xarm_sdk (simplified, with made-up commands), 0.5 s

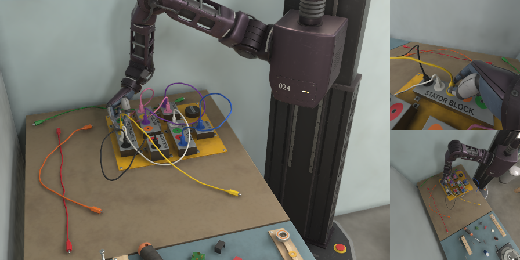R 349 -450 47, 43 46 -77, 72 -69 -1, 0, tips 13 32 104, 14 49 106, 6 37 53, -8 36 47, -19 35 43. Base. Camera 1316 340 829, -73 -41 -55, -48 88 -1
arm.set_servo_cartesian([348.9, -450.4, 46.6, -179.3, -39.4, 45.8])
arm.set_gripper_position(0)
arm.move_thumb(13.0, 31.6, 104.0)
arm.move_index(13.8, 49.1, 105.6)
arm.move_middle(5.8, 37.3, 53.2)
arm.move_ring(-8.5, 35.7, 47.4)
arm.move_little(-18.5, 34.9, 43.0)
base.move(0.0, 0.0, 0.0)

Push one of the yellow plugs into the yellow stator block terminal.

arm.set_servo_cartesian([347.7, -450.4, 39.0, -178.7, -39.3, 52.9])
arm.move_thumb(16.0, 62.8, 86.2)
arm.move_index(20.2, 16.1, 85.6)
arm.move_ring(-8.6, 36.1, 47.7)
arm.move_little(-18.2, 34.9, 43.0)
